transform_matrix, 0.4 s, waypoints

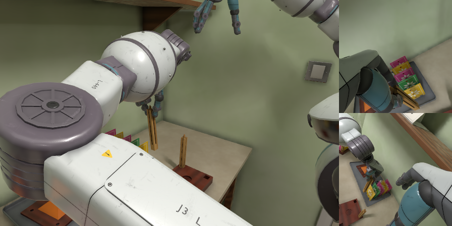R 598 -417 1398, 0 0 -100, 82 57 0, 119, tips 21 -14 152, 30 130 154, 6 130 155. L 731 -195 1116, -7 -9 -99, -100 1 7, 5, tips 21 -38 153, 24 -73 155, 9 -55 79. Base. Camera 283 418 1411, 48 -80 -37, -85 -53 4
right matrix: -0.567 0.824 -0.003 0.598 0.824 0.567 0.003 -0.417 0.004 -0.001 -1.000 1.398; gripper: 0.119; thumb: 0.021 -0.014 0.152; index: 0.030 0.130 0.154; middle: 0.006 0.130 0.155
left matrix: -0.001 -0.998 -0.066 0.731 -0.996 0.007 -0.089 -0.195 0.089 0.066 -0.994 1.116; gripper: 0.005; thumb: 0.021 -0.038 0.153; index: 0.024 -0.073 0.155; middle: 0.009 -0.055 0.079
base: 0.000 0.000 0.000

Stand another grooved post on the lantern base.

right matrix: -0.567 0.824 -0.003 0.598 0.824 0.567 0.002 -0.417 0.003 -0.001 -1.000 1.398
left matrix: -0.002 -0.994 -0.113 0.683 -0.993 0.016 -0.121 -0.203 0.122 0.112 -0.986 1.040; gripper: 0.000; thumb: 0.024 -0.050 0.150; index: 0.026 -0.063 0.151; middle: 0.009 -0.056 0.079
